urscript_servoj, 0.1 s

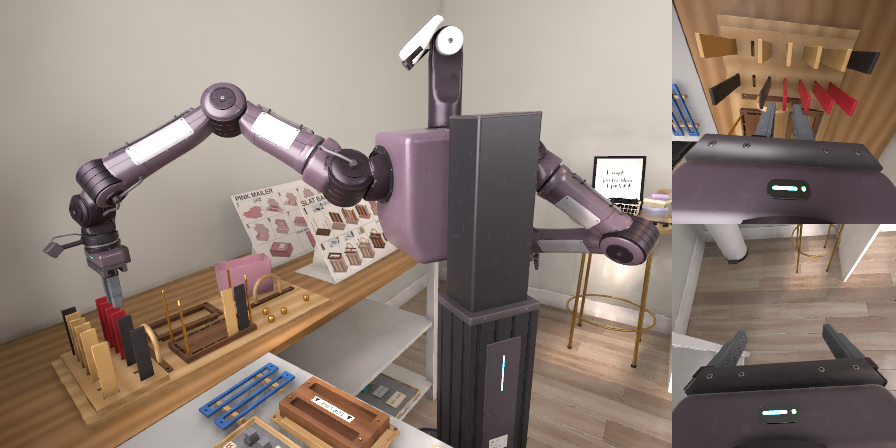R joints -49 31 12 126 24 -60 51, 322 -476 -5, 40 -55 -73, -81 -59 0, 110. L joints 141 44 99 76 48 44 73, 191 741 170, 0 0 -100, 88 47 0, 24. Torso joints 663. Base. Camera -721 499 542, 92 -28 -27, -31 -95 -6
servoj([-0.8541, 0.5418, 0.2102, 2.2026, 0.4271, -1.0523, 0.8868]) # right
rq_move(0) # right
servoj([2.4670, 0.7758, 1.7286, 1.3245, 0.8340, 0.7721, 1.2813]) # left
rq_move(200) # left
set_torso([0.663])
set_base([0.000, 0.000, 0.0000])

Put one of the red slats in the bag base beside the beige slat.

servoj([2.4544, 0.7889, 1.7405, 1.3169, 0.8235, 0.7580, 1.2771]) # left
